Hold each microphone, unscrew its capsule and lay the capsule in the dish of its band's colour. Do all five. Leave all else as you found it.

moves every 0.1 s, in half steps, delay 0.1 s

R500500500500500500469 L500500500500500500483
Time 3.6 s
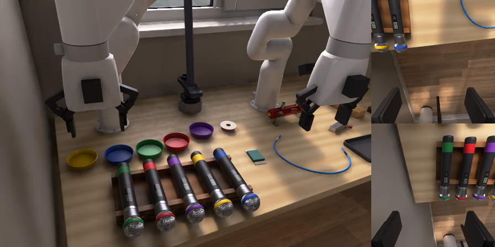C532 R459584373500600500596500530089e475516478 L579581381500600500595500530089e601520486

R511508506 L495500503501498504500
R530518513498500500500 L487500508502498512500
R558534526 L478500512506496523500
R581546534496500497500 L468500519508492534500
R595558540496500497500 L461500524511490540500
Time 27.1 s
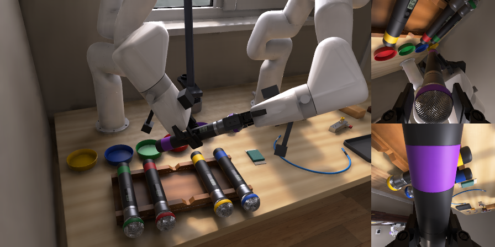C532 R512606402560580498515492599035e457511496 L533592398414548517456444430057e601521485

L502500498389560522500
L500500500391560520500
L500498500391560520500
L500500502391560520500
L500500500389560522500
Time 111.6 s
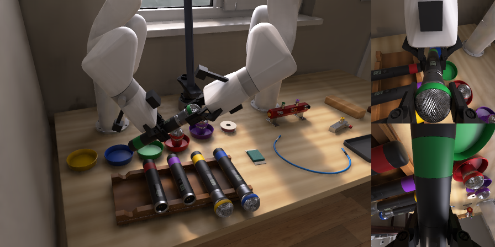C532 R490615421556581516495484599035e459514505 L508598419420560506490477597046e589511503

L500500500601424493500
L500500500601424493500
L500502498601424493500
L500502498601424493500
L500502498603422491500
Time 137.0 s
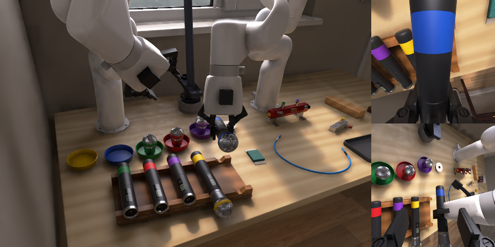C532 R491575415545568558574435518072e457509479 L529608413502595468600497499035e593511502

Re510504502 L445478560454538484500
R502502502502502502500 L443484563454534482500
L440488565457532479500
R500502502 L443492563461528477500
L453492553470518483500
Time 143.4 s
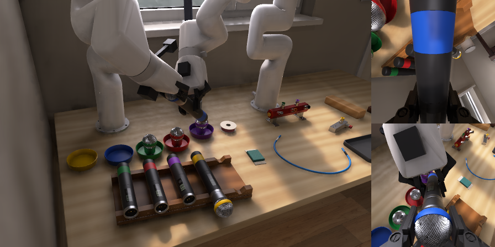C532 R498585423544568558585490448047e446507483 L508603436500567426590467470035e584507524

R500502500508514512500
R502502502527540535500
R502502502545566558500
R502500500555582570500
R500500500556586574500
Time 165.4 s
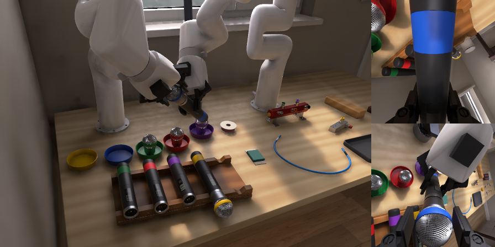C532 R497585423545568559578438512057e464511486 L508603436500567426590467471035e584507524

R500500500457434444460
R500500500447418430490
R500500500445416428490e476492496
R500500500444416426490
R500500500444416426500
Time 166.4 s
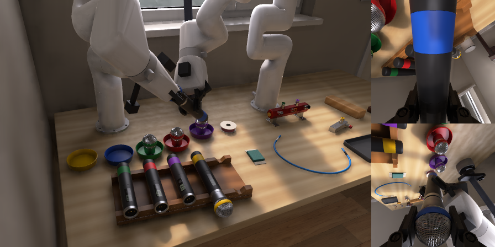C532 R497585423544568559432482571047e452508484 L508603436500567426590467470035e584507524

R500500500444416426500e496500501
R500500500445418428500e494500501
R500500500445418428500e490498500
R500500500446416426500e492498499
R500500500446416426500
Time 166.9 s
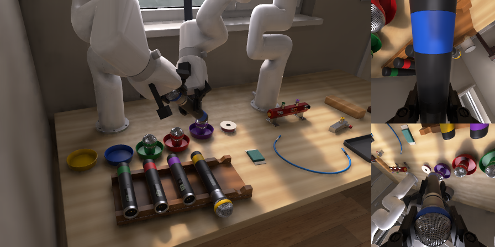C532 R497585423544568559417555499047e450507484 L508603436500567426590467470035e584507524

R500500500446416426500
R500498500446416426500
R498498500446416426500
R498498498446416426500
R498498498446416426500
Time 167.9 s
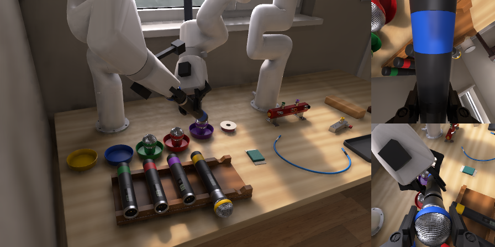C532 R496584422545568558575507434047e445506482 L508603436500567426590467471035e584507525

hold
hold
hold
R482492489499502504500 L510510502504498501500
R465486480499504508500 L522518500510494504500
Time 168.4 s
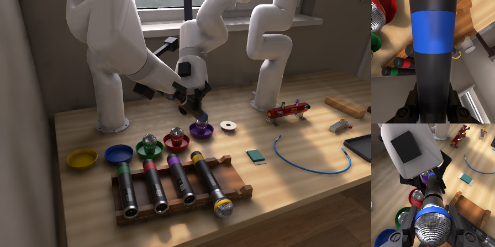C532 R496583422545568559581498441047e445506482 L508603436500567426590467471035e584507525

R447494479495508517500 L538524488522486512500
R441516492491510529500e517504531 L543520473533478520500
R431536503488516536500 L550518456539474523500
R429550510488516536500 L550516444541472521500
R428564520488518536500 L554514434540470517500
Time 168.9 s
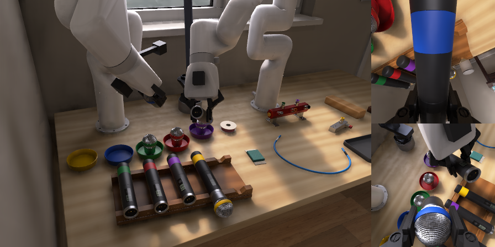C532 R482587419534579550574510434047e447507487 L519609430501583444597485480035e585507523

R427570522486518534500 L552516434538470515500
R429576527484518534500 L554518434538468513500
R433578527484520534500e535528567 L552522432539468511500e541528403
R438580528482520534500e539532567 L547526435539466509500e542540396
R443580527481520531500e535536567 L544532441537466506500
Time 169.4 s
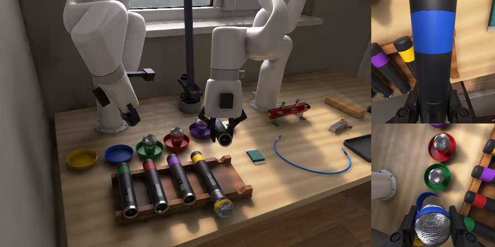C532 R464605425516592536557521421047e454511502 L532614413501597476600500506035e592511503

R449578526479522531500e529540566 L537540447536468504500
R458570521479522529500e524540563 L532550457535470500500
R473552514484516522500e515530543 L519552473522480500500
R487534508490508512500 L509542485508492499500
R496516501 L501524494
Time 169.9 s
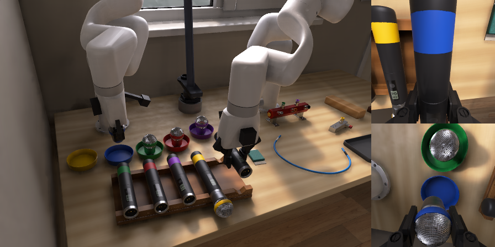C532 R454622430499598520539519410047e460519516 L540625402502600503596498529035e598524481

hold
hold
hold
hold
R502512502 L502510500
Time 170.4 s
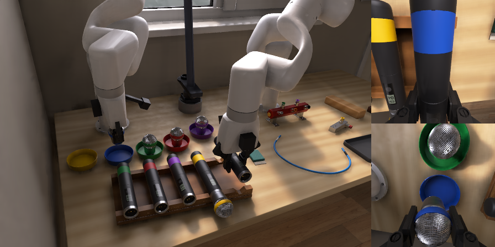C532 R453623430498598519538518409047e461520517 L540627402502600502596497529035e598525479

R502526502 L502526502
R501542504 L501542504
R502546500 L500544502
R502546500 L502538500
R502538500e498484465 L502532500500500500500
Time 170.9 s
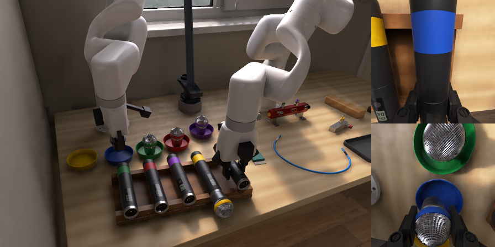C532 R454632431498598519538519409047e459516511 L540635402502600503596497529035e598528477

R500526500 L500522502
R500516500 L500512500
L500504500
hold
hold
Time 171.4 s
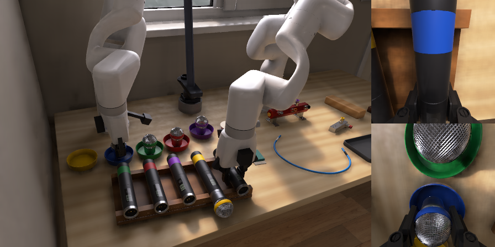C532 R454637431498598519538518409047e458513505 L540639402502600502596497529035e598530475

R500500500500500500510 L500502500502502500523
R500500500500500500508
L502500500500500500500
hold
hold
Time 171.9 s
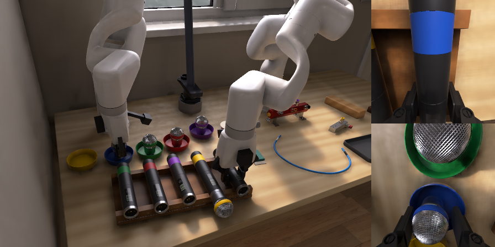C532 R454637431498598519538518409055e458513505 L540640402502600503596497529045e598530474

hold
hold
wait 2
R499500504
R498502510
R498502512
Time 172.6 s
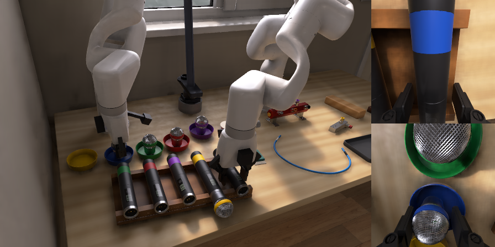C532 R454637431498598518538518409055e458513505 L540640402502600503596497529058e598530475

R498500510
hold
hold
hold
R503474494500500500518 L498482500
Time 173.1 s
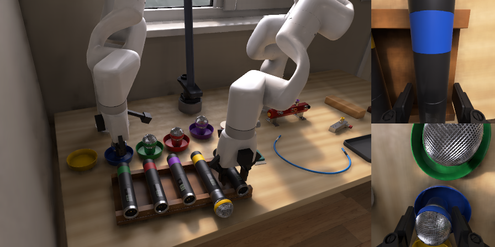C532 R454637433498598518538518409055e458515508 L540640402502600503596497529058e598530475

R504444487500502500500 L496462499
R513408474500504500500e518532550 L489438494
R519388471506512499500e522522528 L485434495
R528380464512534498500e521500485 L477436492502500502500
R534386465523556498500e516476444 L471448491503500505500
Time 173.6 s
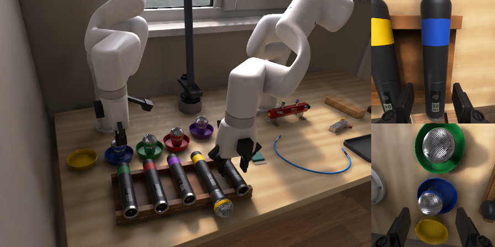C532 R456621429499598519535518408072e461520516 L539629402502600503596497529058e597527478

R543396463531568499500e506462416 L469464491505500505500
R549404460534570502500e494458404 L465476490503500505500
R556410457538572504500e481458397 L465486490503500505500
R560414455539570507500e467462395 L467494490503500505500
R565420454543568509500e451466392 L469504491503500505500
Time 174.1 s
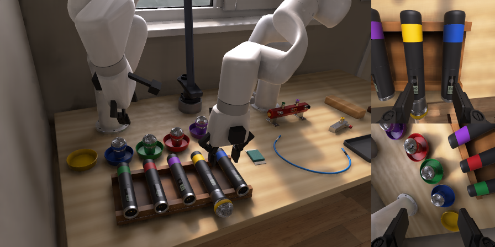C532 R467595419514592538482540410073e462513499 L530620399498600505596501529058e595528476

R569424453545566512500e437472392 L469510493503500505500
R571426451546562514500 L477516492503500507500
R569432453544556514500 L483518493
R555448463531538509500 L490516496501500504500
R539464474515518505500 L492512499
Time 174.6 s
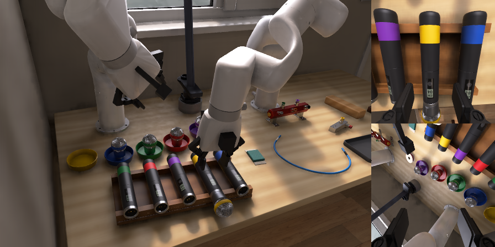C532 R484576408531576557436561453073e446507473 L524623397493599508596504529058e593533472

R523480486506506501500
hold
hold
hold
hold
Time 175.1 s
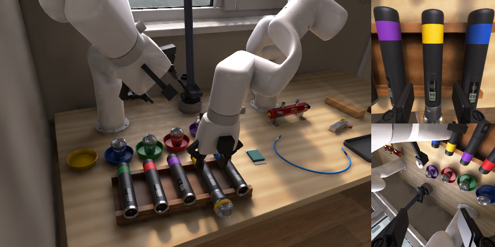C532 R489571404535573559431562463073e439507466 L523625397492599508596505529058e593534471

L498520500
L498540502
L497564504
L496564499
L496552499
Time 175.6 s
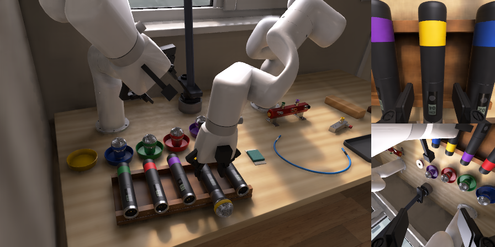C532 R489571404535573559431563463073e439507466 L522633397492599509596505529058e592536469

L500536500
L498514500
hold
hold
hold
L500500500
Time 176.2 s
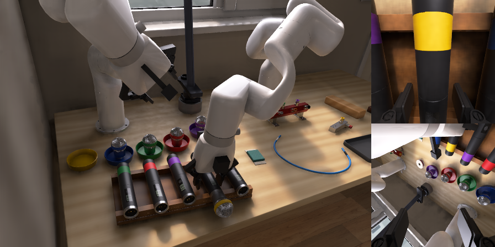C532 R489571404535573559431563463073e439507466 L522640397492599508596505529058e592539467

L500500500500500500460
L500500500500500500460
L500500500500500500460
L500500500500500500460
L500500500500500500460
L500500500500500500462
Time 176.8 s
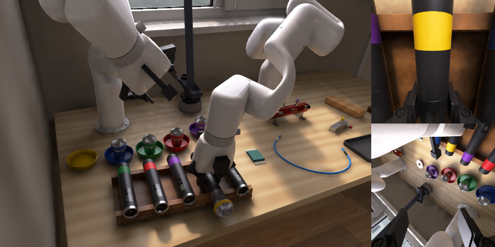C532 R489571404535573559431563463073e439507466 L522640397492599508596505529035e592539467

hold
hold
R502500500505508507500 L500488500
R502502502513524520500 L502464502
R503506505522544536500 L499434504
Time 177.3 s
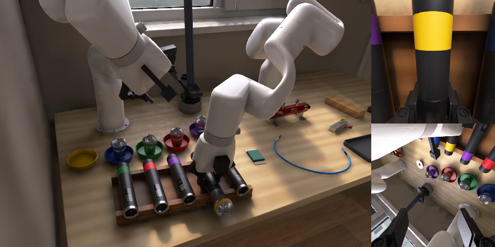C532 R489571404535573559428561468073e439507466 L522639398493599509596505529035e592539467

R503508507530564552500 L496410510
R505510509536578563500 L493406519492506499500
R505510509537582567500 L492414523480514499500
R505512509539582567500 L487430528468522499500
R505510507539582567500 L486446534460528497500
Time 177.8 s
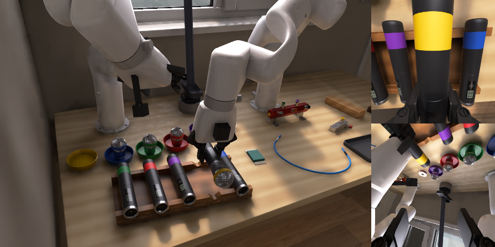C532 R490574406535573559407518533073e441507467 L521618401493600499597507522035e593528476

R505510509539582567500 L481456539456530495500
R505510509538582565500 L476466545457530493500
R505510509538582565500 L475476551457530489500
R505510509540582565500 L477484553458528487500
R505510509539582567500 L472488558458528485500
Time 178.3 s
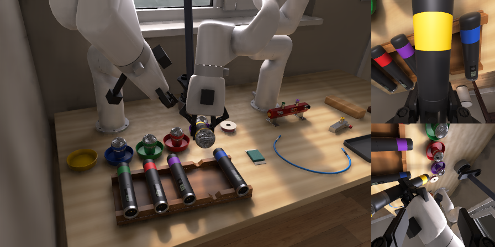C532 R492576408535573559461454580073e442507469 L516609412495593464600503493035e591513497

R505510509539580567500 L472496560458528483500
R505510509538580565500e515500509 L469500562459526481500
R505510509538580563500e517500509 L469502564461522479500
R505508507531568554500 L473502554470516485500
R503506505524548540500 L480500537483508491500
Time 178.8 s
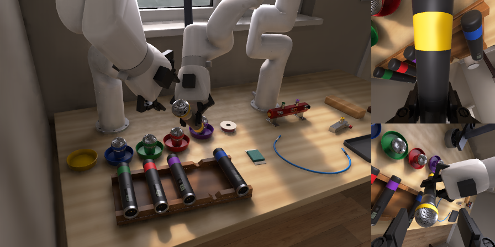C532 R493579411535572559549432555073e445507471 L508609428497576435595482474035e586509512

R502504502514528525500 L490500521492502497500
L494498509
L497500504
hold
hold
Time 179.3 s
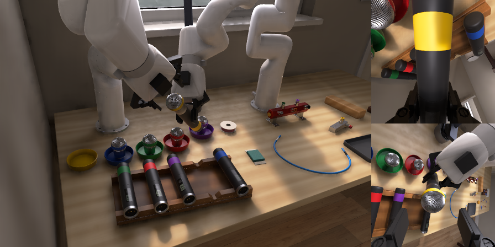C532 R493580411535573560567436539073e446507472 L506609432497572431594478473035e584508514

R506514511
R513530520
R521544534
R521546534
R519538532
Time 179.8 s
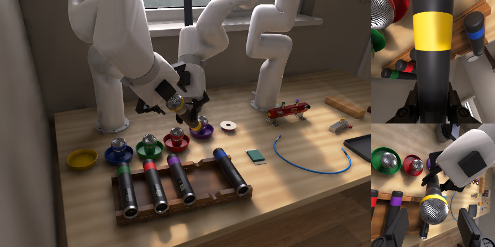C532 R496586416534572560567436539073e448507474 L506609432497572431594478473035e584508513

R511524518
R505510507
hold
hold
hold
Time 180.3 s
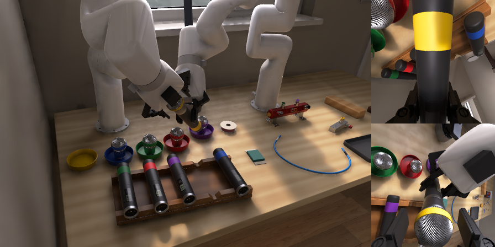C532 R498590419535573560567436539073e451507477 L506609432497572431594478473035e584508513

R500500500500500500460
R500500500500500500460
R500500500500500500460
R500500500500500500460
R500500500500500500460
R500500500500500500460
